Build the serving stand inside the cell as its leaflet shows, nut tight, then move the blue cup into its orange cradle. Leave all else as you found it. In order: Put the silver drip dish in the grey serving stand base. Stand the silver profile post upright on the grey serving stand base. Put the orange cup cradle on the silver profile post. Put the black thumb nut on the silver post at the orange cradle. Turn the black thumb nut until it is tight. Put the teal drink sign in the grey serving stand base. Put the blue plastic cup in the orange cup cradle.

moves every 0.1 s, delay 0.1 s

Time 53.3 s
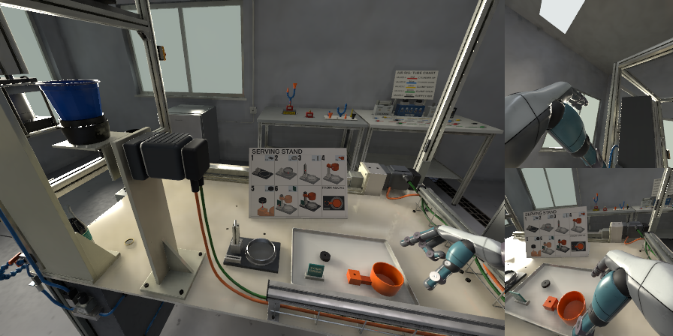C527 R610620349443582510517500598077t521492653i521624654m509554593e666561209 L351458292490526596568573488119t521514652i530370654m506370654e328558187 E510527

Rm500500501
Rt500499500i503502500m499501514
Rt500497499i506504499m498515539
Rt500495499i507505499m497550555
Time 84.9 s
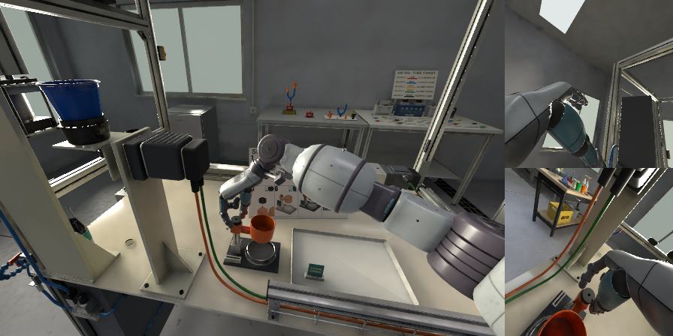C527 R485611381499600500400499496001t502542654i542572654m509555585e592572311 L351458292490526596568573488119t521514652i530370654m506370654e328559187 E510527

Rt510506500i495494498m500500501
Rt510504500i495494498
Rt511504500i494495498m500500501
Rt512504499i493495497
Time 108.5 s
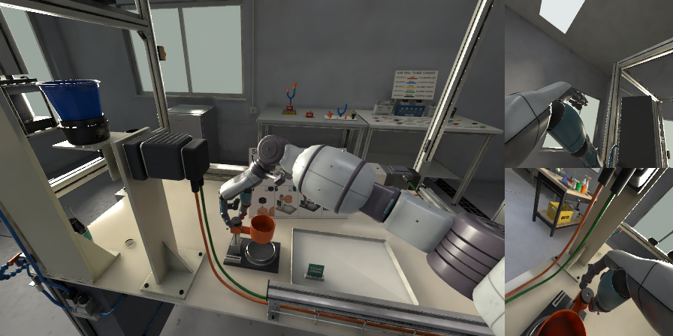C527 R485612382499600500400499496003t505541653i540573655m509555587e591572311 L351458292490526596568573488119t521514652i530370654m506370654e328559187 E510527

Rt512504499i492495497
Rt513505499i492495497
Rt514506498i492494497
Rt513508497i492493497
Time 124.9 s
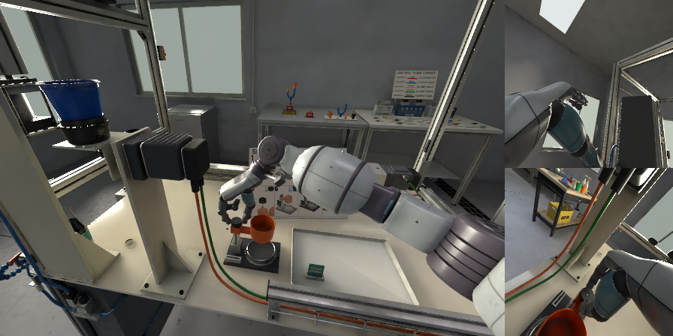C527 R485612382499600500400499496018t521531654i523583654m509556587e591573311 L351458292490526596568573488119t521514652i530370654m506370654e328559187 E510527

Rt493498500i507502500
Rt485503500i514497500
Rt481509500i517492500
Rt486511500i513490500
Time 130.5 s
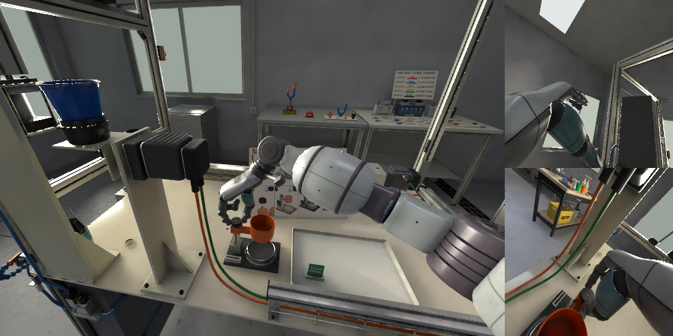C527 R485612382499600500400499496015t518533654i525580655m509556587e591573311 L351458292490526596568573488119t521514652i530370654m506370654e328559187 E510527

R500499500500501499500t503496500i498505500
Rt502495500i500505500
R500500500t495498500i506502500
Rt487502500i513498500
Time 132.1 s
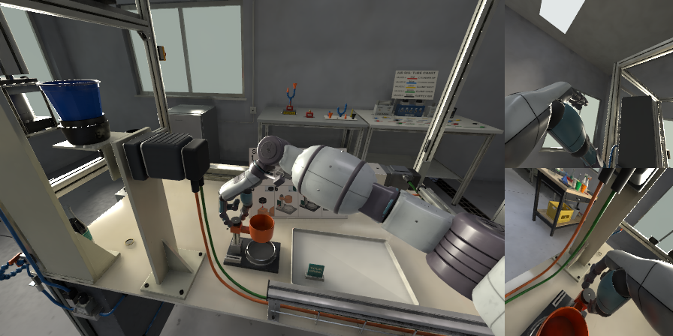C527 R485612382500600500400500496009t507538653i533578655m509556587e591572311 L351458292490526596568573488119t521514652i530370654m506370654e328559187 E510527

Rt517507498i493493497
Rt515508498i494492497
Rt510509498
Rt508504499i498495499
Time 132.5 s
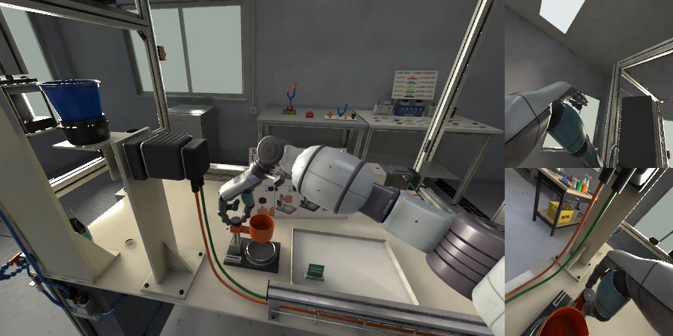C527 R485612381500600500400500496014t515534653i525581654m509556587e591573311 L351458292490526596568573488119t521514652i530370654m506370654e328559187 E510527

Rt507497500i499502500
Rt506494500i499505500
hold
hold
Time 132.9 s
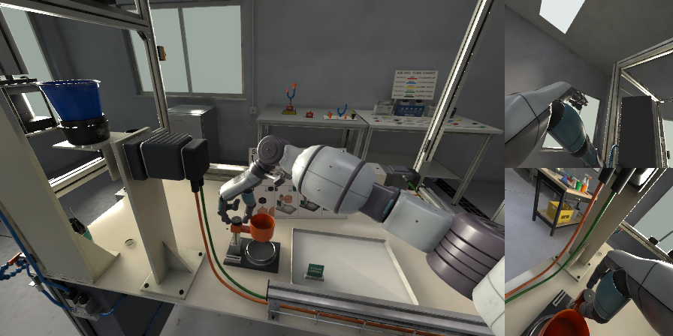C527 R485612382500600500400500497021t521528653i524585654m509556587e591572311 L351458292490526596568573488119t521514652i530370654m506370654e328559187 E510527

hold
hold
hold
Rt500501500i499501500m500499504
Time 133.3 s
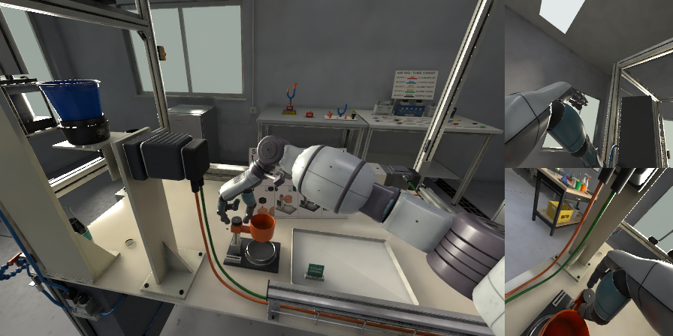C527 R485612382500600500400500497023t521528653i523586654m509556587e591572311 L351458292490526596568573488119t521514652i530370654m506370654e328559187 E510527

Rm500499506
Rm500500503
R500497500m500500502
R500493500
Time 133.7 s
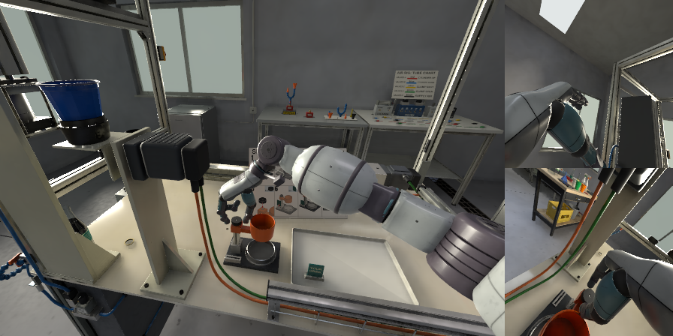C527 R485612382500600500400500497022t521528653i523587654m509555592e591572311 L351458292490526596568573488119t521514652i530370654m506370654e328559187 E510527

R500487500
R500482500
R500481500
R500486499
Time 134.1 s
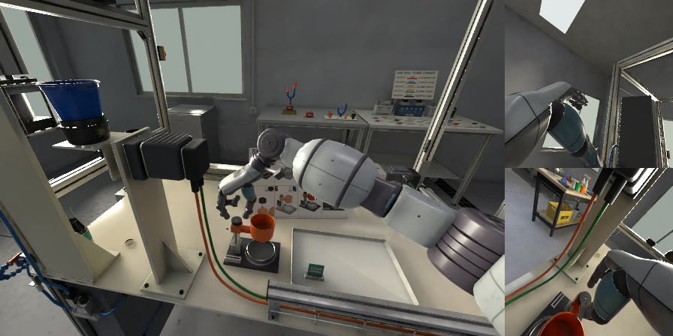C527 R485605382500600500400500497022t521528653i523587654m509554593e591569312 L351458292490526596568573488119t521514652i530370654m506370654e328559187 E510527

R500493499
R500497500
hold
hold
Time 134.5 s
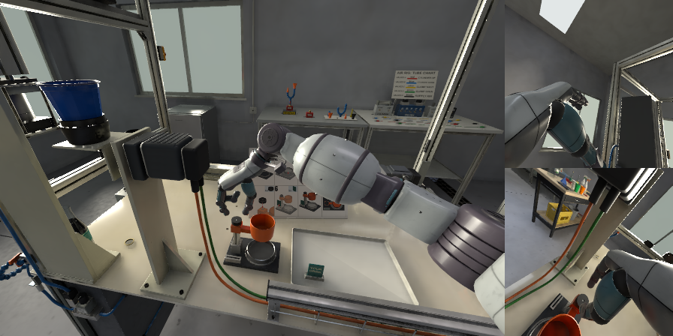C527 R485603381500600500400500497022t521528653i523587654m509554593e591568312 L351458292490526596568573488119t521514652i530370654m506370654e328559187 E510527

hold
Rt500498501i500504501m500500502
Rt500488503i501514503m499499516
Rt501478503i504526503m498519544
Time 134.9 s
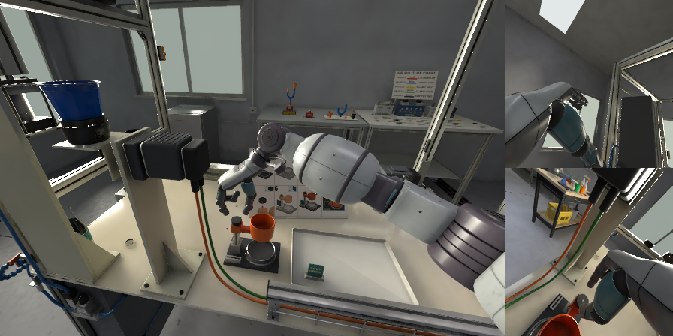C527 R485603381500600500400500497028t521524654i523593656m509553598e591568312 L351458292490526596568573488119t521514652i530370654m506370654e328559187 E510527

Rt501467499i509530500m496559556
Rt501474497i509523497m501571540
Rt500482496i507516496m503554514
Rt500490498
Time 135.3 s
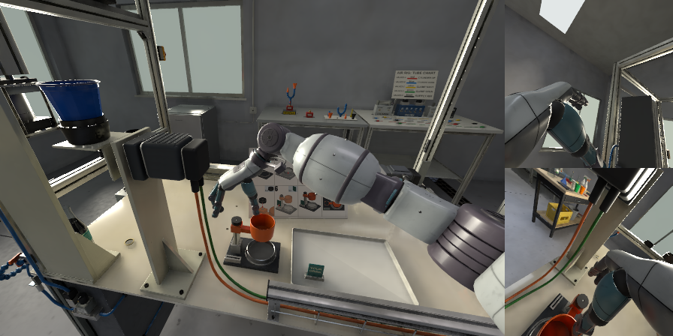C527 R485603381500600500400500497111t522491653i532624656m508622655e591568312 L351458292490526596568573488119t521514652i530370654m506370654e328559187 E510527

Rm501508499
Rm500503500
hold
hold
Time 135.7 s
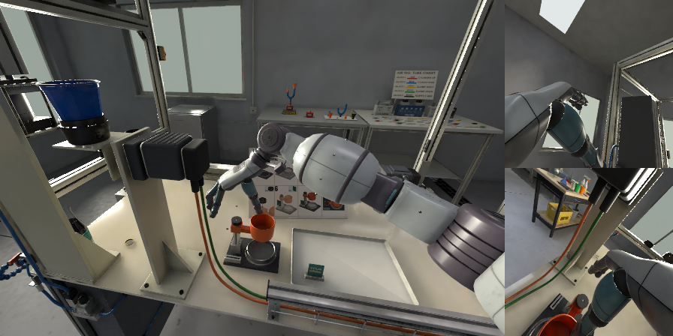C527 R485603381500600500400500497119t522486652i534628654m509630654e591568312 L351458292490526596568573488119t521514652i530370654m506370654e328559187 E510527

hold
R500500500500499500500t500508501i500497500m500497500
R500501501500497500500t500511501i500494500m500493500
R500501501500496500500t500513501i500492500m500490500
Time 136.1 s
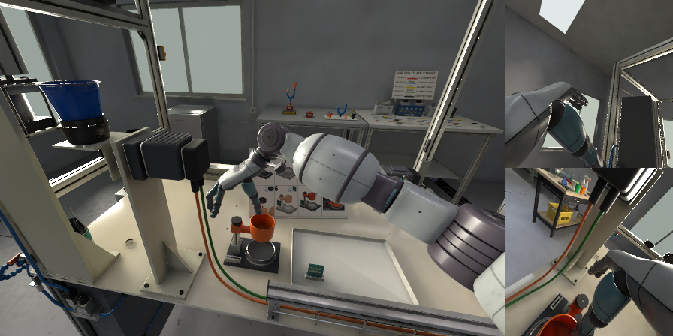C527 R485603382500600500400500495111t522493653i533623656m509627654e591569312 L351458292490526596568573488119t521514652i530370654m506370654e328559187 E510527

R500501501500495500500t499511500i500493499m500489500
R500501501501494500500t499511500i500493499m500489500
R500502501501493500500t500511500i500491499m500490500
R500502501500493500500t500511500i500490500m500490500e494497503
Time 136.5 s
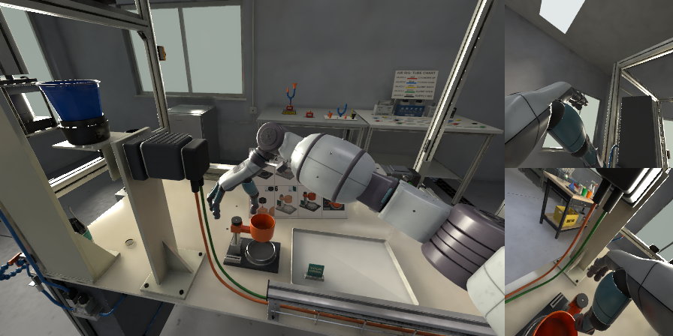C527 R485604382500600501401500486085t521507653i533612654m509613654e589569313 L351458292490526596568573488119t521514652i530370654m506370654e328559187 E510527

R501502502500493500500t500511500i500490500m500490500
R501501502500493500500t500511500i500490500m500489500
R500502501500493500500t500509500i500490500m500489500
R500502501500493500500t500508500i500489500m500489500
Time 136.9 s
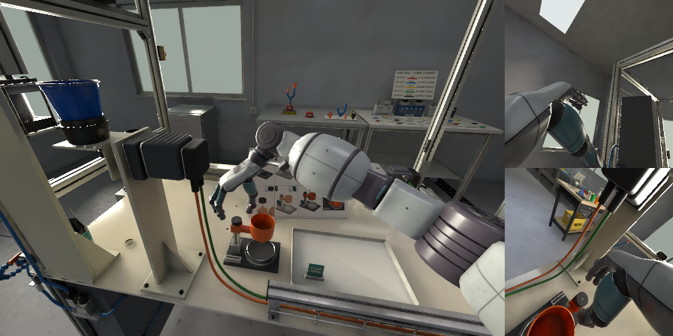C527 R485605382499600501403499476058t521521653i533599655m509599654e586568314 L351458292490526596568573488119t521514652i530370654m506370654e328558187 E510527

R500502501500493500500t500508500i500489500m500489500
R500502501500493500500t500498500i500499500m500499500
R500502501500494499500t500503500i500498500m500498500
R500503501500495499500t501500500i500497500m500497500
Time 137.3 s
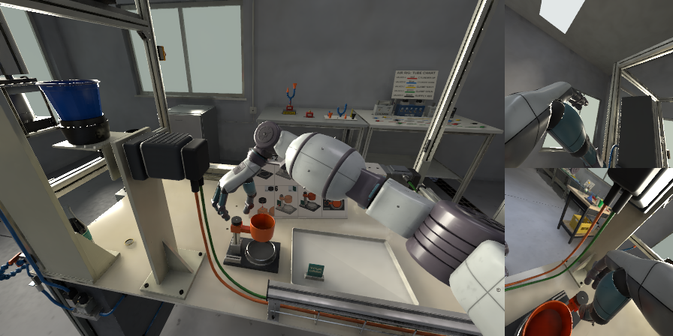C527 R486606383499600500406500467047t521524653i533592655m509592654e583569315 L351458292490526596568573488119t521514652i530370654m506370654e328558187 E510527

R500505501500497500500t500504500i500495500m500495500
R500507500500498500500i500499500m500499500
R501508500t500507499i500498499m500498499
R500508500t500501500i500499500m500499500
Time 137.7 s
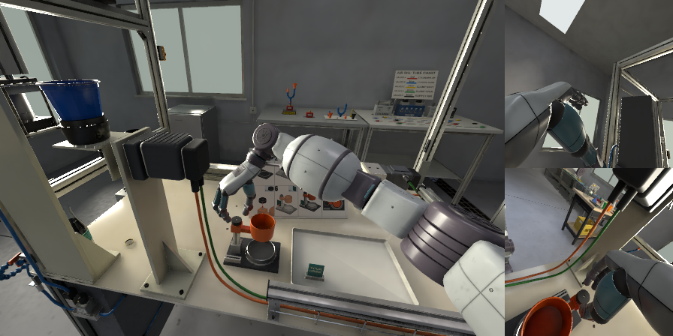C527 R486608383500600501407500463038t521529653i533588654m509588654e581570315 L351458292490526596568573488119t521514652i530370654m506370654e328558187 E510527

R500508500t500502500i500498500m500498500
R500508500t500498501i500501501m500500501
R500508500t500499500i501500500
R500506500
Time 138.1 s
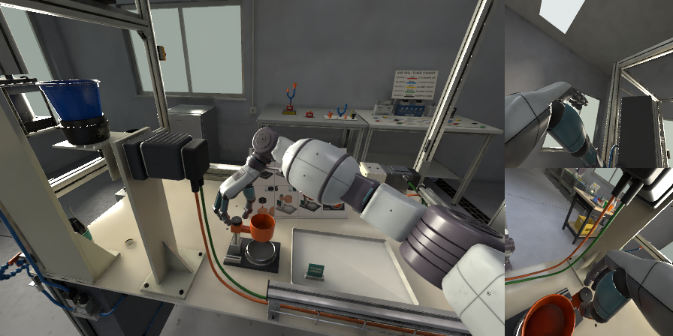C527 R486611383500600500407500463037t521529653i534587655m509587655e581572315 L351458292490526596568573488119t521514652i530370654m506370654e328558187 E510527

R500503500
Rm500499500
Ri499500500
hold
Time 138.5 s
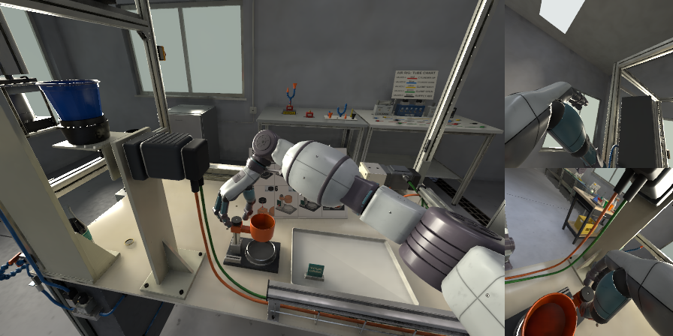C527 R486612383500600500407500463037t521529653i534586654m509587655e581572315 L351458292490526596568573488119t521514652i530370654m506370654e328558187 E510527

hold
Rt500503500i500497500m500496499
Rt500506500i500494500m500492499
Rt500509500i500491500m500495500
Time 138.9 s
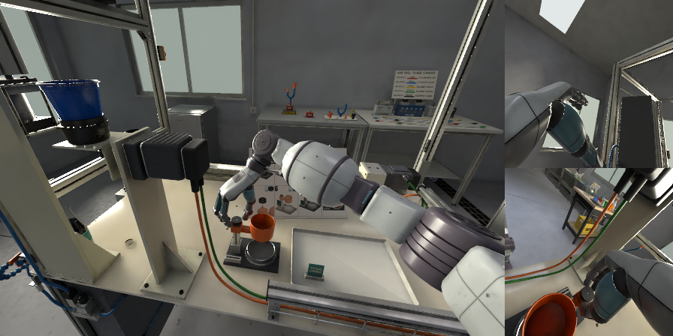C527 R486612383500600500407500463031t522532653i533584654m509583654e581572315 L351458292490526596568573488119t521514652i530370654m506370654e328558187 E510527

Rt500504500i500495500m500496500
Rt500498500i500501500m500496500
R500501500t500505499i500496499m500498499
Rt501517495i499490497m500494497
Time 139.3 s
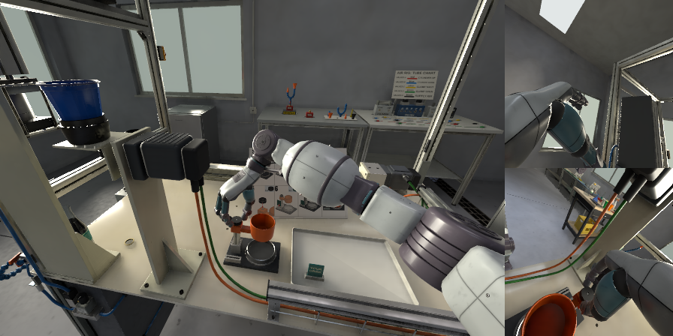C527 R486612383500600500407500463027t521533653i534582655m509579654e581572315 L351458292490526596568573488119t521514652i530370654m506370654e328558187 E510527

Rt502522494i499488497m500493497
Ri498489497m500492497
hold
Ri498488497m499492497
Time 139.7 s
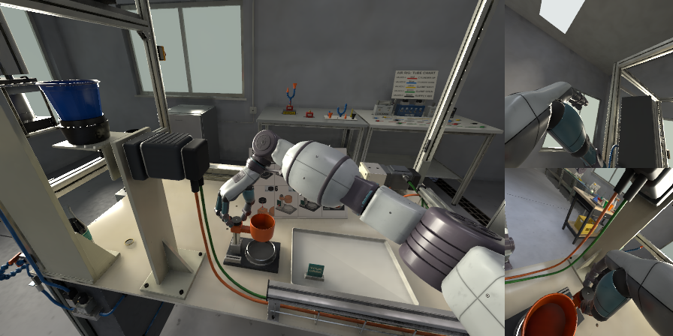C527 R486612383500600500407500463024t521535653i534581655m509579654e581572315 L351458292490526596568573488119t521514652i530370654m506370654e328558187 E510527

hold
hold
R500500500500503500500e504497499
R500500500500509500500e510498497
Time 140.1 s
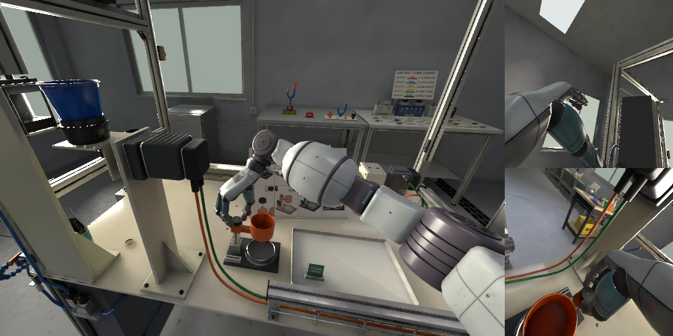C527 R486612383500600500406500465024t521535653i534581655m509578654e582572315 L351458292490526596568573488119t521514652i530370654m506370654e328559187 E510527

R501500500500514500500
R501500499500518500500
R500500500500519500500t505523493i498488496m500491496
R500500500500519500500t507525492i497487496m500489496
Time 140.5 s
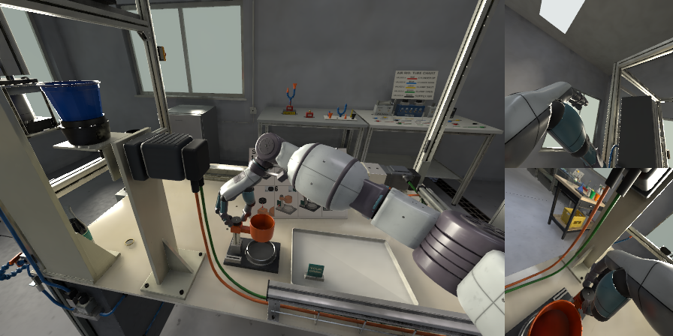C527 R486613383500600500401500487023t517536652i535580655m509580654e588573313 L351458292490526596568573488119t521514652i530370654m506370654e328559187 E510527

R500500500500520500500t509528491i497486496m499487495e519498493
R501500500500520500500
R501500500500520501500i497486495
R501500501500520501500t510527491i497485495
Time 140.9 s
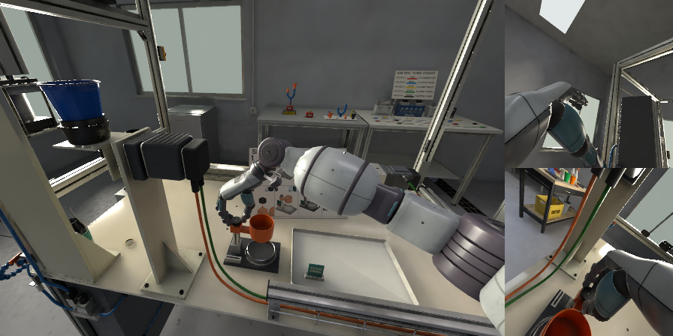C527 R485612382500600500401500515022t517537652i535580655m508580654e595572310 L351458292490526596568573488119t521514652i530370654m506370654e328559187 E510527

R501500501500518500500
R501500501501513500500t512527491
R500500501501509500500
R500500501500507500500t513527491m500487495e505495499
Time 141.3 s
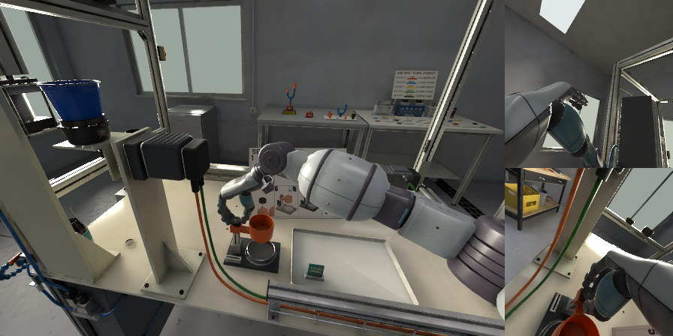C527 R485612382500600500405500533022t516537652i535580655m508579654e599572308 L351458292490526596568573488119t521514652i530370654m506370654e328559187 E510527

R501500501500507500500
R501500501500508500500t514527491
R501500501500508500500
R501500501500508500500
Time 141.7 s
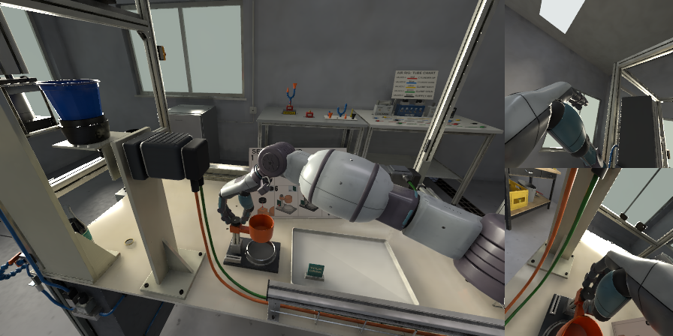C527 R485612382500600500409500541022t516537652i535580655m509579654e600570308 L351458292490526596568573488119t521514652i530370654m506370654e328558187 E510527

R500500500500507500500t516527491i496484495
R500500500500507500500
R500500500500508500500
R500500500500508500500
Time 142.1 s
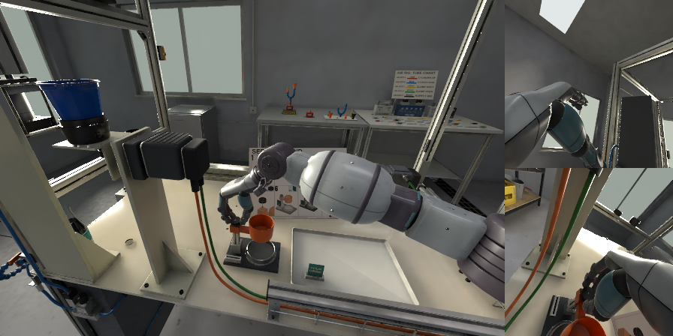C527 R485612382499600500413500549022t516537652i535580655m509579654e601570307 L351458292490526596568573488119t521514652i530370654m506370654e328558187 E510527

R500500500500508500500t517527491
R500500500500499500500
hold
Rt517528490i496482494
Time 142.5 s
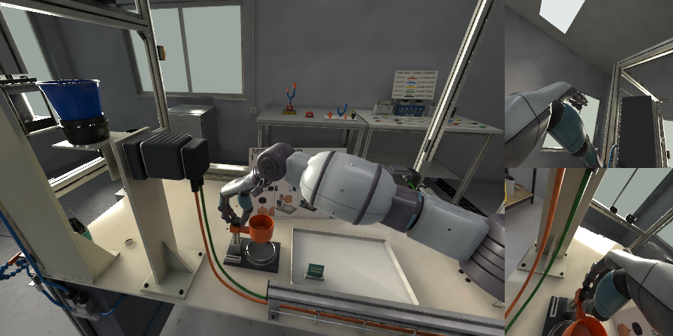C527 R485612382499600500413499550022t519537652i535581655m509577654e601570307 L351458292490526596568573488119t521514652i530370654m506370654e328558187 E510527

hold
hold
R500500499500500500500
hold
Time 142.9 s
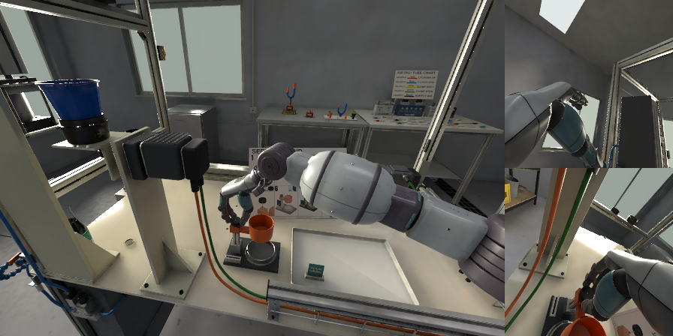C527 R486612383499600500413499549022t519537652i534581655m509577653e601570307 L351458292490526596568573488119t521514652i530370654m506370654e328558187 E510527

hold
hold
Rt514525492i497483494m499491496
Rt507511497i498492498m500496498
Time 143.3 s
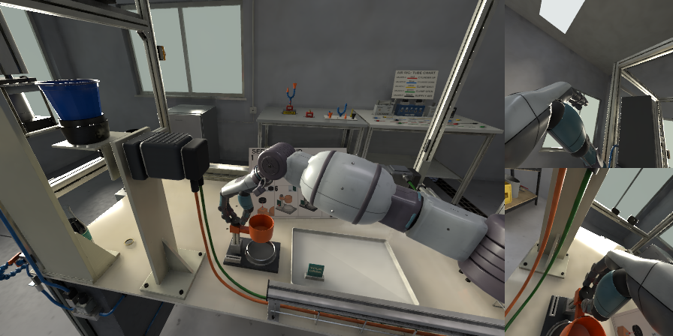C527 R486612383499600500413499549022t520537652i534581655m508576653e601570307 L351458292490526596568573488119t521514652i530370654m506370654e328558187 E510527

Rt500499500i500499500m501500500
Ri500501500m500501500
hold
Rt502500500i500501500m500501500
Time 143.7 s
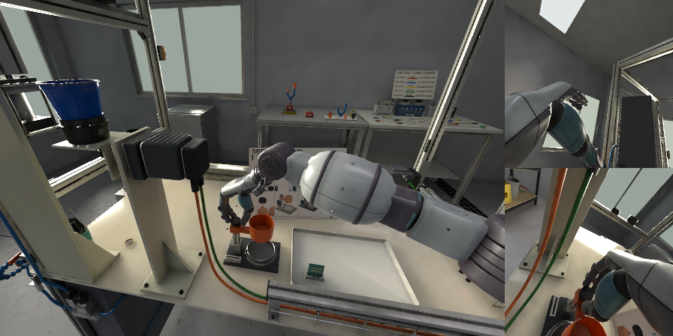C527 R486612382499600500413499550025t518535653i534583655m508578654e601570307 L351458292490526596568573488119t521514652i530370654m506370654e328558187 E510527

R500500500t502499500i500502500m500502500
Rt502495500i499505500m500507500
Rt502494500i499504499m500508500
Ri499501500m500505501
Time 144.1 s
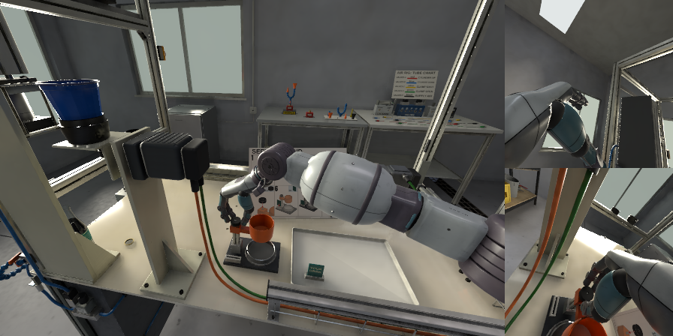C527 R486612382499600500413499550035t520530653i534587655m509584654e601570307 L351458292490526596568573488119t521514652i530370654m506370654e328558187 E510527

Rt501499501i500499500
hold
hold
hold
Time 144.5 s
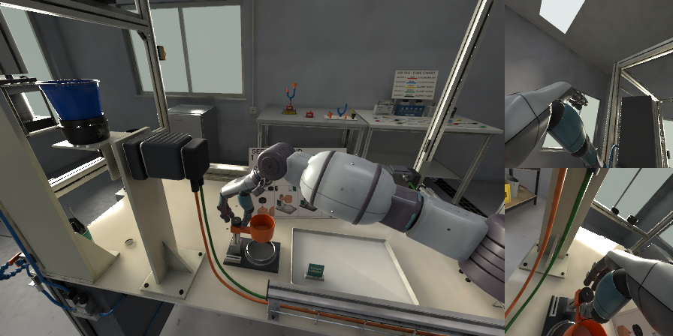C527 R486612382499600500413499550037t521529654i534586655m509586655e601570307 L351458292490526596568573488119t521514652i530370654m506370654e328558187 E510527

R499494500500501500500
R500487499
R505478497500501501500
R512475496500502501500
